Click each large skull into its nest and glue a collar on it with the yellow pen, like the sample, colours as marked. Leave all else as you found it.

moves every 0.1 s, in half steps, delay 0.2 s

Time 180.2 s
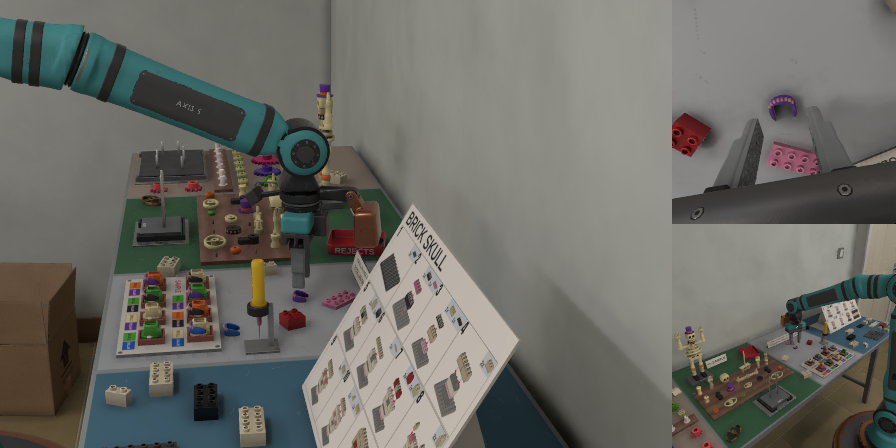C519 R481662623500600500515501599040

R498530499
R498520499
hold
hold
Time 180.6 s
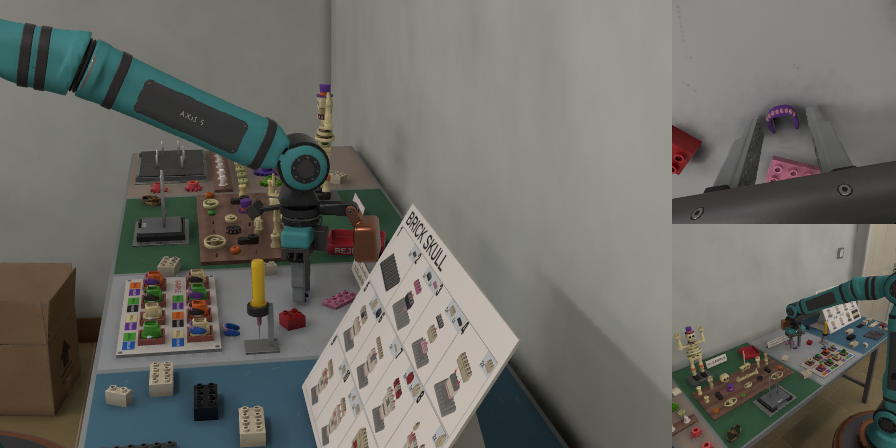C519 R481667623500600499515501599040

hold
R498496499500500500497
R498496499500500500497
R498498499500500500497
R498498499500500500497
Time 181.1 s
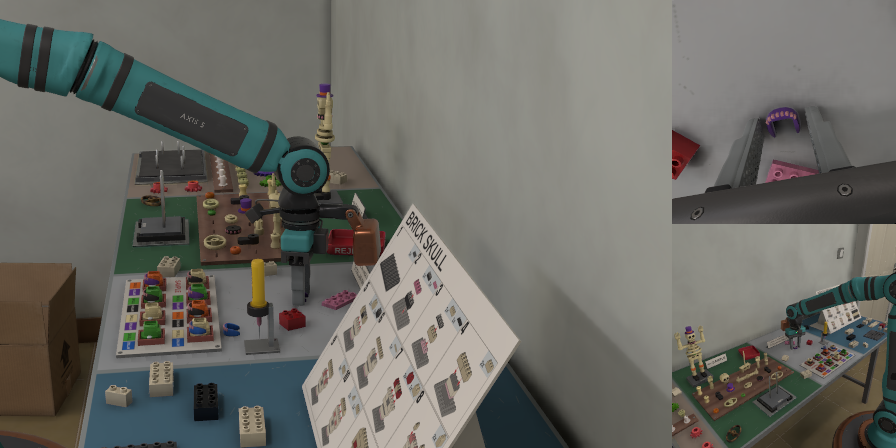C519 R481667623500600499515501599037

R498498499500500500497
R498498499500500500497
R498498499500500500497
R500498500500500500497
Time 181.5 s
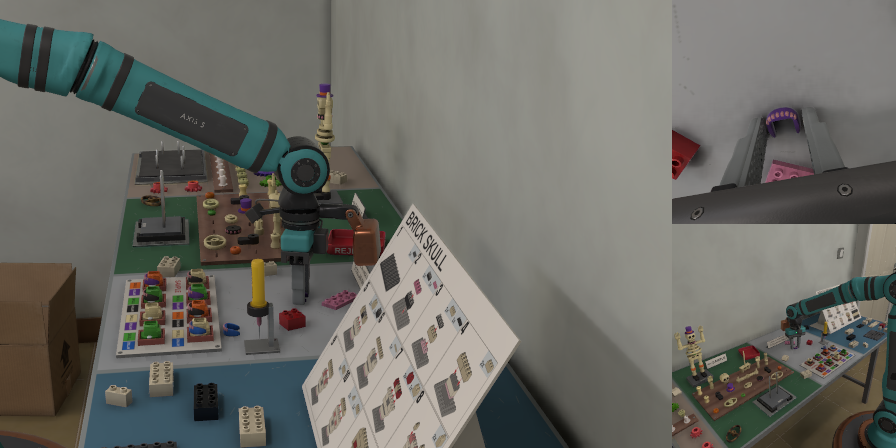C519 R481668623500600499515501599031

R500498500501500498497
R498498499501500498497
R498498499500500500497
R498498499500500500497
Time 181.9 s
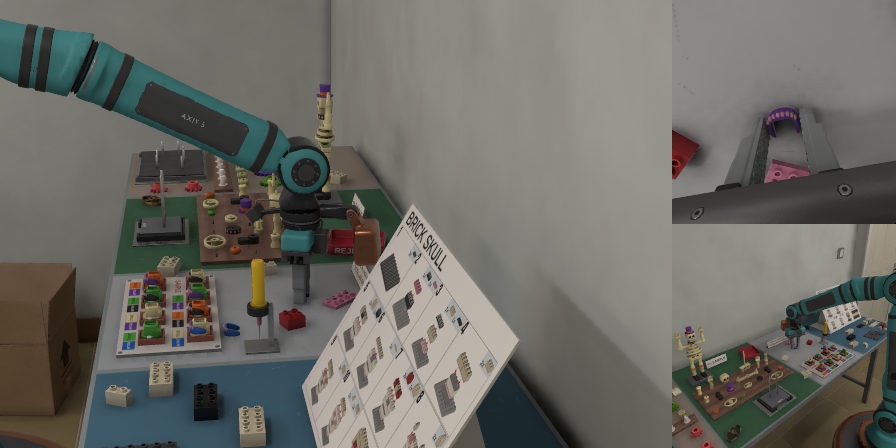C519 R481668623500600499515501599029

R500494500500500500497
R498478499500500500497
R496456499500500500497
R486428498500498500497
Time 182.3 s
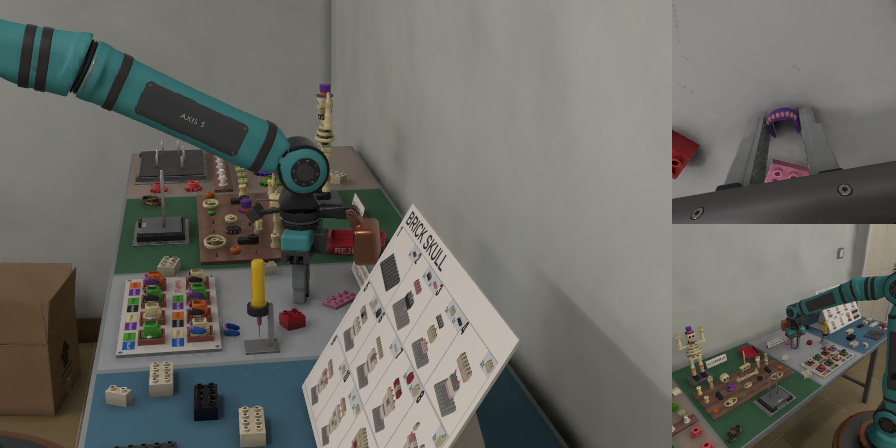C519 R481667623500600499515501599028

R469408499500496500497
R432410502500490500497
R396426505500486500497
R367456504500482500497
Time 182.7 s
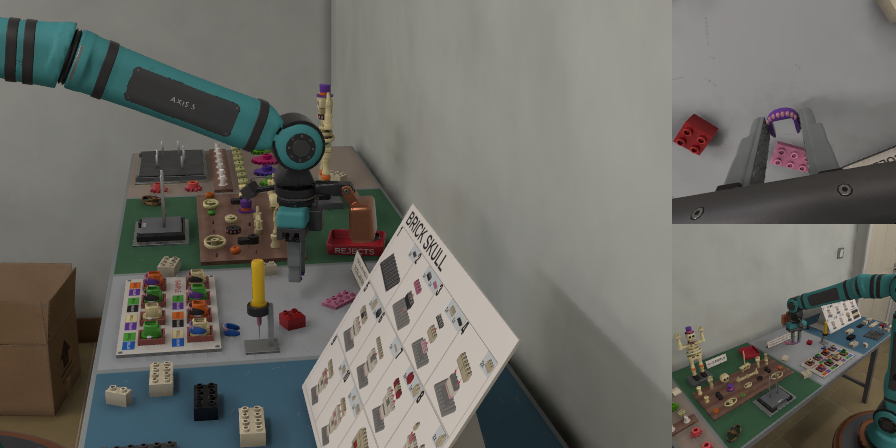C519 R476653623500600499513501599028

R354478496500480500497
R353494475502480501497
R358498451502480501497
R373502423502480501497
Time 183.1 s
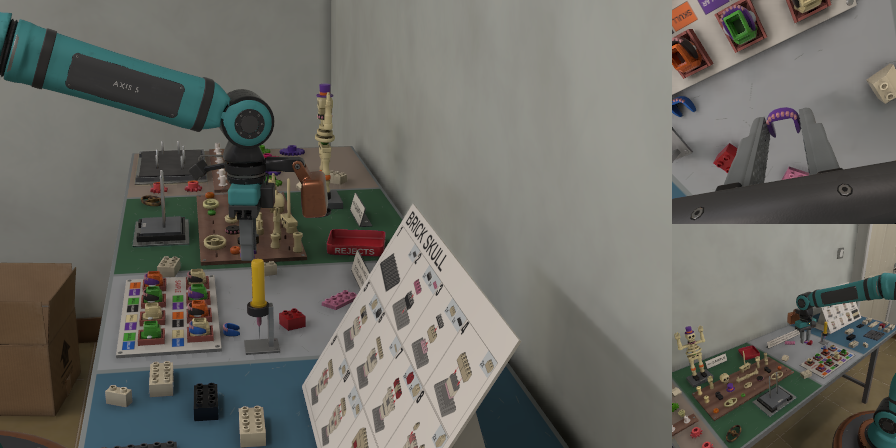C519 R453648622500600499501501600028

R389510405499480502500
R401528402499482502500
R410542411497486501500
R425542432498490499500
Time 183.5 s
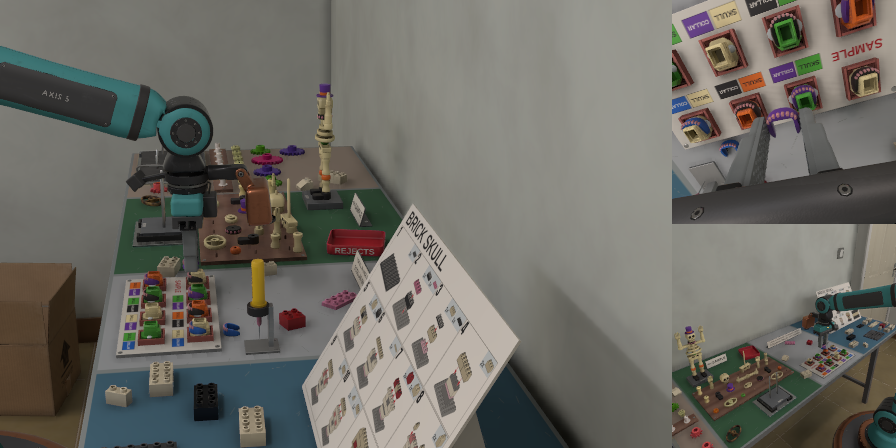C519 R433650607500600500489500599028

R445534454498494499497
R469520473498498499497
R485510489499500502497
R497500497499500502497
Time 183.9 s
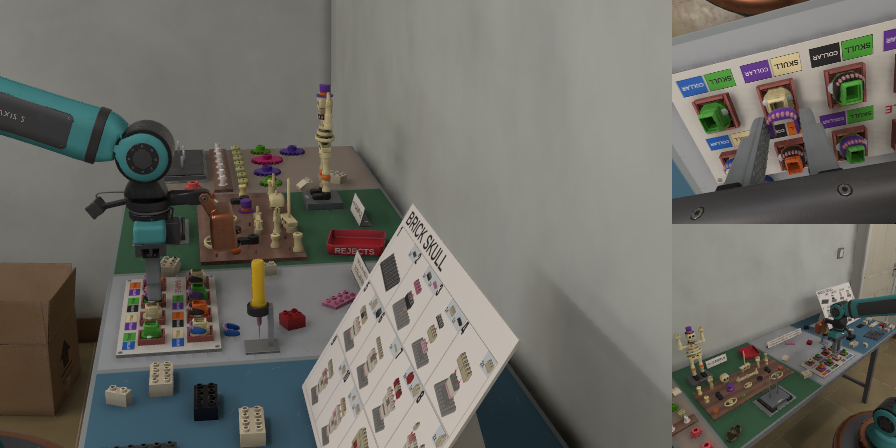C519 R422657597500600500485500599028

R500498500500500500497
hold
R498498499500500500497
R498498499500500500497
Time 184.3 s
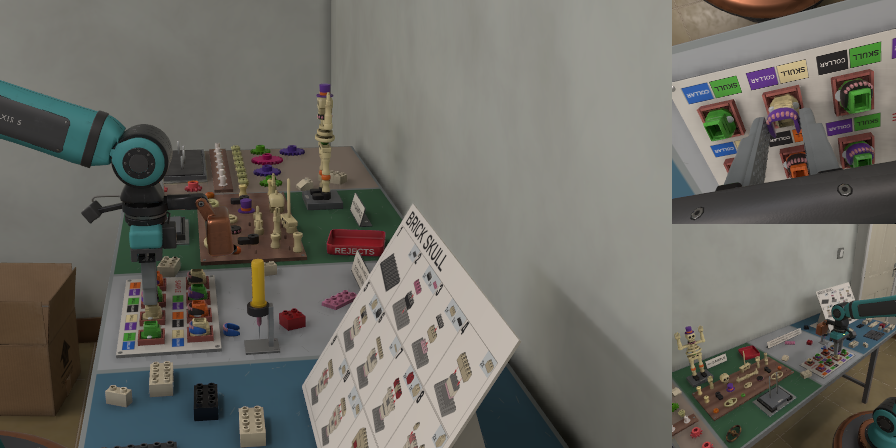C519 R422657597500600500485500599028

R498498499500500500497
R497498501500500500497
R497498501500500500497
R498498499500500500497
R498500499500500500497
R497510501501500498497
R495520503501500498497
R495526503501500498497
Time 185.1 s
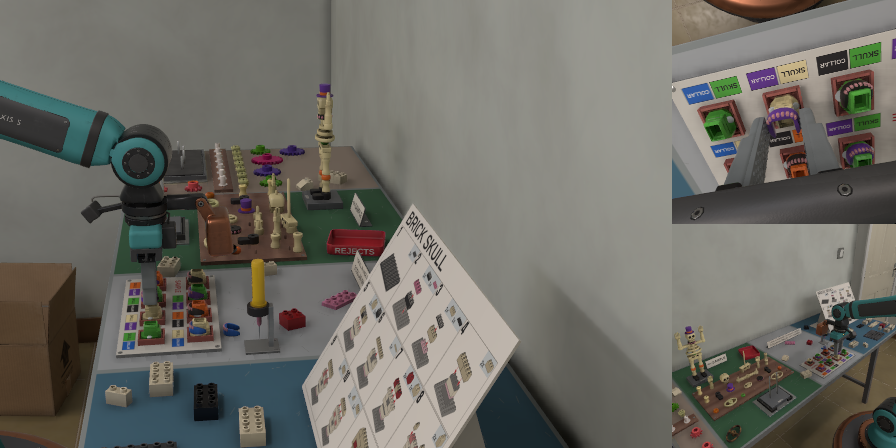C519 R422657597500600500485500599028

R496526501500500500497
R500524500500500500497
R500522500
hold
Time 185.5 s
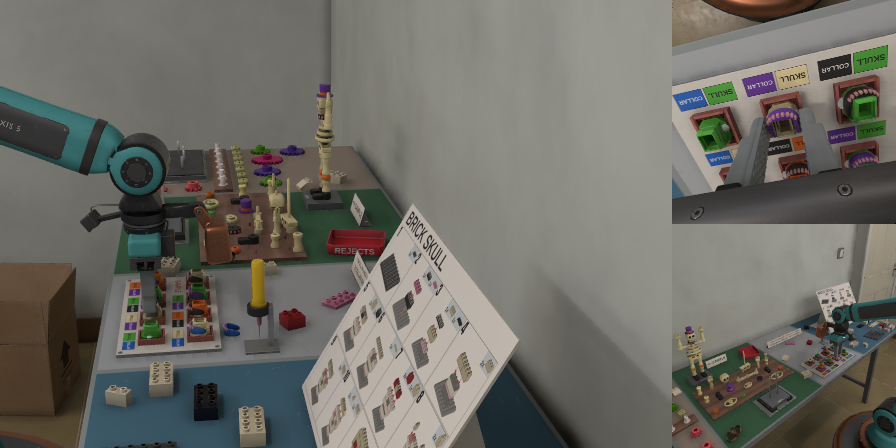C519 R421661597500600500485500599028

R498506499500500500497
hold
hold
R498502499500500500512
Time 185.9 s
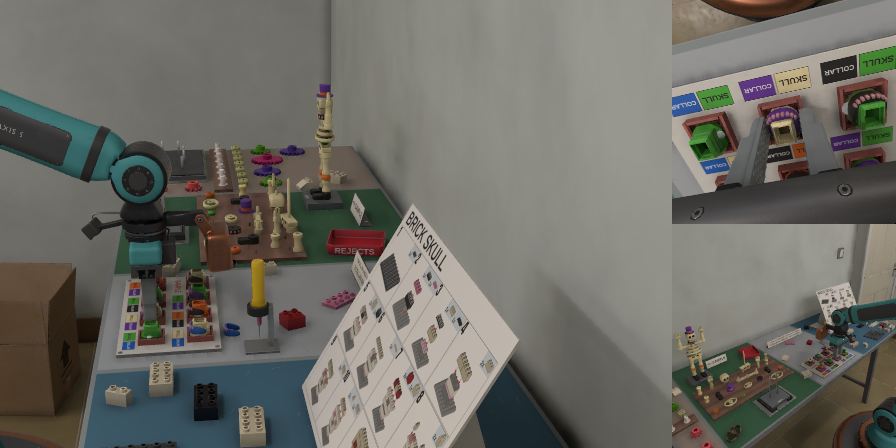C519 R421664597500600500485500599028

hold
hold
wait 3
R498486499
R498470499
